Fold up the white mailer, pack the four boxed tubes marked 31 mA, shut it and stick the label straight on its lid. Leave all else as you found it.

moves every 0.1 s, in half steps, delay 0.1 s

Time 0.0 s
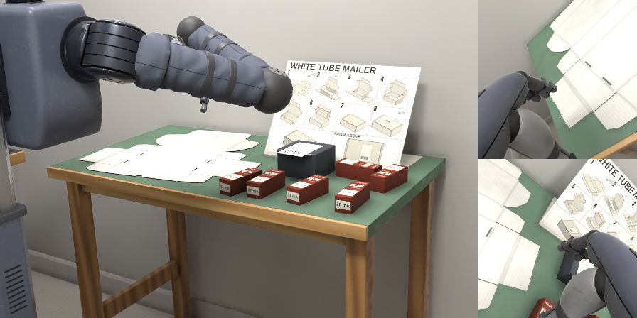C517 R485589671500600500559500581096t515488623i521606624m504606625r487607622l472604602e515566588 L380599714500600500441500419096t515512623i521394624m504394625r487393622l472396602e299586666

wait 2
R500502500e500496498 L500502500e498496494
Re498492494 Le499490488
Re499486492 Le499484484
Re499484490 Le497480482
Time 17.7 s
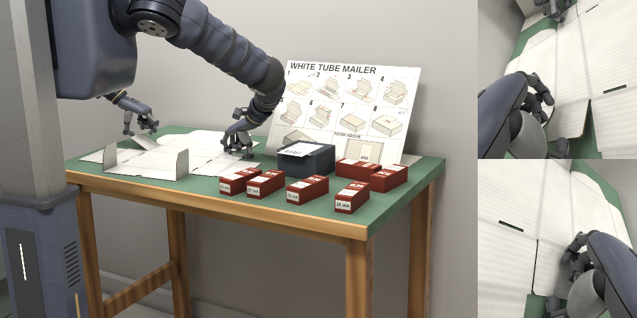C517 R496642726497600504429495570028t515517607i516576607m506544574r490540566l479539559e515566637 L422630763510600499401510514029t516484607i516423608m506456575r490460566l478461560e352576705

L545484481498492496500t502495498
L549496479498490496500
Rt503501499 L554506477498488494500t500498499
L556514477498486494500t499501500
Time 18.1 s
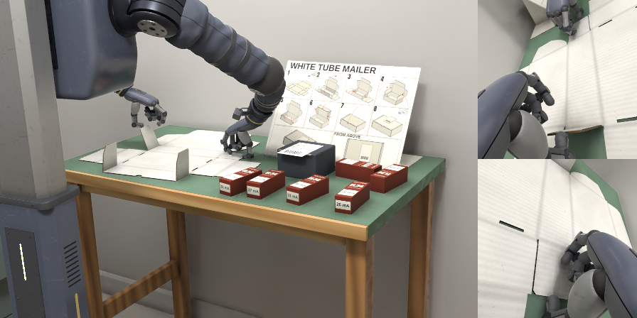C517 R496642726497600504429495570028t515517607i516576607m506544574r490540566l479539559e515566637 L429624760512599500401512509024t518478604i516423608m506456575r490460566l478461560e352577704

L553522479498486494500t498503501
L549522481498486494500t499504501
Ri499501502 L537522486498486494500t499503501
L523534491500488496500t499503501
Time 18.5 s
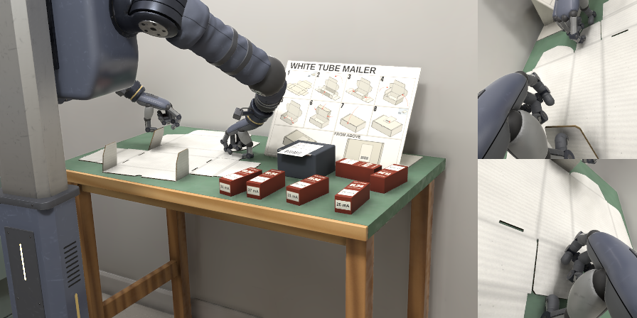C517 R496642726496600504429494570028t516517606i516577607m506544574r490540566l479539559e515566637 L441628755516599500401516497027t517481606i516423608m506456575r490460566l478461560e356582700

L510546497500492498500
L502550500
L502542502t500501500
R496512500t502501499 L502534502
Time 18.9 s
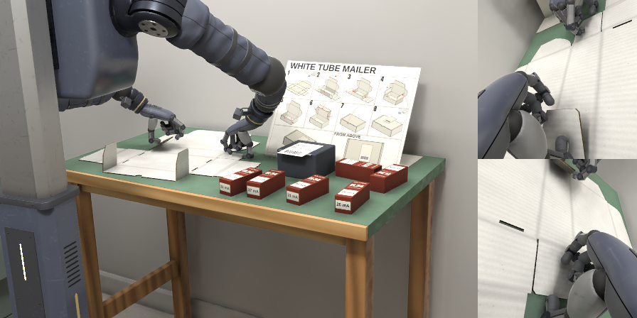C517 R496642726496600504429494570028t516517606i516577607m506544574r490540566l479539559e515566637 L442636754517599501402517494028t516483606i516423608m506456575r490460566l478461560e357584698

R490506503504500504500 L498524502
R483498509507500508500 L496518500
R483488511i499501502
R483480509 L498514500
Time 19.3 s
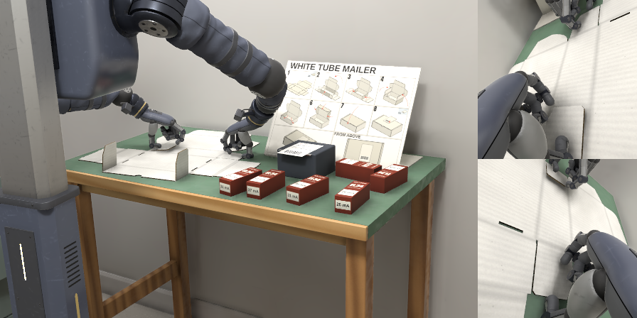C517 R495641726493599507429490569029t516516607i516577609m506544574r490540566l479539559e515567636 L442639754517599502402517494028t515483606i516423608m506456575r490460566l478461560e359584697

R481470511i500499499e514482499 Lt501501500
R479466511t501503498i500499498e516480501
R475462514t501504498e512482503
R471464516500502502500i500500499e508484504 L500514498
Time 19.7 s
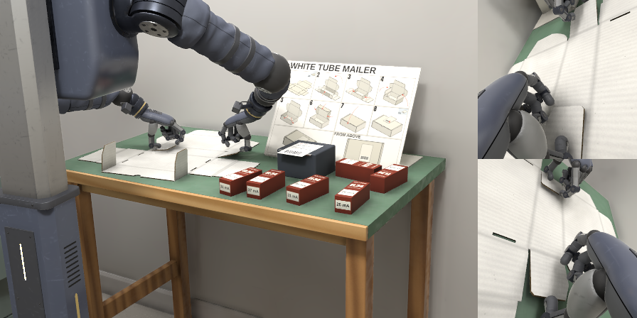C517 R494635727493599508429490569029t517516607i516577608m506544574r490540566l479539559e518564635 L442639755517599502402517493028t515483606i516423608m506456575r490460566l478461560e359584697

R465466520 Lt502501500
R461474522502506502500t500504498
R454484525502508504500t500504498
R452496527502510504500
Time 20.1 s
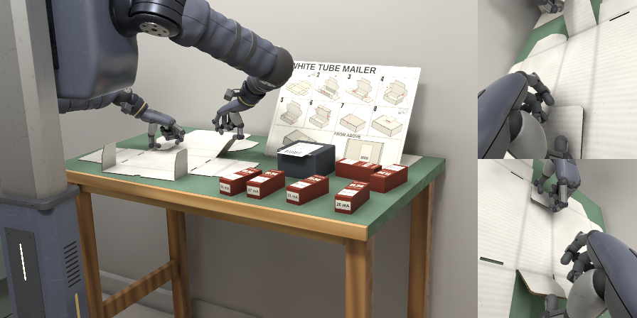C517 R489626730493599509431489571027t517518606i516577607m506544574r490540566l479539559e520560636 L442639754517599502402517494028t515482606i516423608m506456575r490460566l478461560e359584697

R448506529504512504500t499502499
R450514531504514504500t498499500 Lt504502501
R452520531504514504500t498497501
R456520529504514504500t499496501e479506519
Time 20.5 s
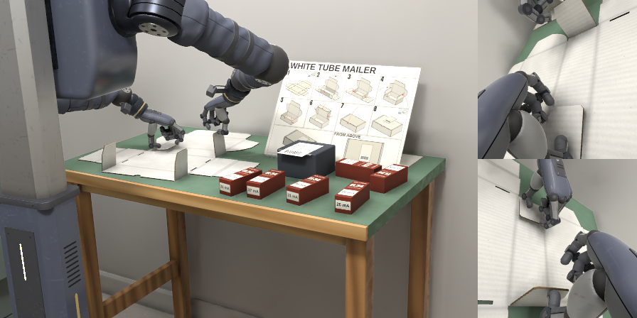C517 R477626737491599511439486578025t516520605i516577607m506544574r490540566l479539559e517561640 L442639755517599502402517493028t517482606i516423608m506456575r490460566l478461560e359584697

R467522522506514504500t499497501e481506515
R481534513504512502500t499497501 L500514494
R492546505
R500550504502502500500
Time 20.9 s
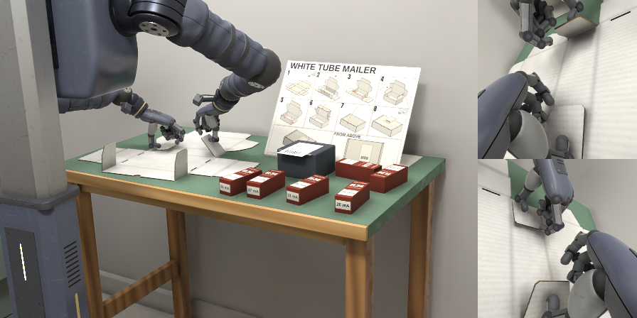C517 R472631740491599514445483582028t515517606i516577607m506544574r490540566l479539559e513562642 L442639755517599502402517494028t516482607i516423608m506456575r490460566l478461560e359584697

R500544502t501499500 Lt502502500
R502534500 L500514496
R500524500 L500508498
R500520498 L502500498
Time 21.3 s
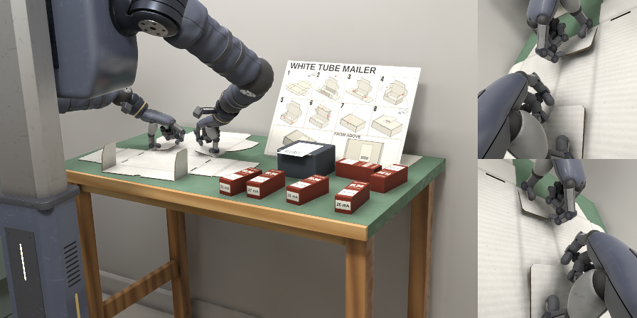C517 R472639740490598515446482582028t516517606i516577607m506544574r490540566l479539559e508568642 L442639755517599502402517494028t516483606i516423608m506456575r490460566l478461560e359584697

L504486498t501502500
R502512498 L502468502
R500490500 L492452507
R502466502 L479446511
